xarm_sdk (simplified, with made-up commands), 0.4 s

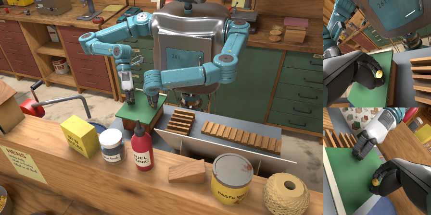R 434 -165 119, 0 0 -100, 90 45 -1, 25, tips 14 26 124, 24 66 125, 6 67 125. L 439 -50 119, 1 1 -100, 75 66 1, 24, tips 16 -28 124, 24 -66 125, 6 -66 125. Base. Camera 1220 353 835, -69 -32 -64, -37 93 -6
right.set_servo_cartesian([434.4, -164.9, 118.8, -179.7, 0.1, 116.4])
right.set_gripper_position(223)
right.move_thumb(13.9, 26.4, 124.5)
right.move_index(23.8, 66.4, 124.8)
right.move_middle(6.4, 66.5, 125.1)
left.set_servo_cartesian([439.1, -49.5, 119.1, 179.2, -0.2, 131.0])
left.set_gripper_position(209)
left.move_thumb(15.8, -27.6, 123.6)
left.move_index(23.9, -66.3, 124.7)
left.move_middle(6.5, -66.1, 124.9)
base.move(0.0, 0.0, 0.0)

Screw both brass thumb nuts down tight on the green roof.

right.set_servo_cartesian([435.1, -165.3, 120.3, -180.1, -0.2, 160.5])
right.set_gripper_position(240)
right.move_thumb(14.1, 25.8, 124.5)
right.move_index(23.8, 67.6, 125.8)
right.move_middle(6.4, 67.5, 125.1)
left.set_servo_cartesian([438.5, -49.0, 119.9, 179.6, 0.4, 175.7])
left.set_gripper_position(237)
left.move_thumb(14.8, -25.6, 124.5)
left.move_index(23.9, -67.3, 124.7)
left.move_middle(6.5, -68.3, 124.9)
